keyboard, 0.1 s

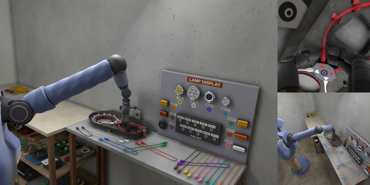R -70 790 1843, 1 99 14, -4 14 -99, 23, tips 0 -23 158, 15 22 161, -15 22 160. Base. Camera 832, 1 28 96, 100 -4 0

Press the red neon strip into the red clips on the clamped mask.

-
